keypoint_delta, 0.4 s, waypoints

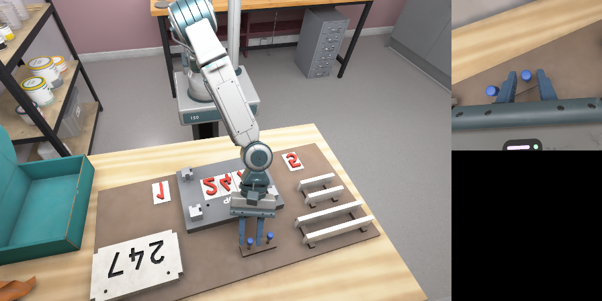R 66 627 238, -4 77 -64, -100 0 7, 32. Base. Camera 702, 0 76 66, 100 0 0

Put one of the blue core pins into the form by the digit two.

R500499500468502503532501498 B500500500
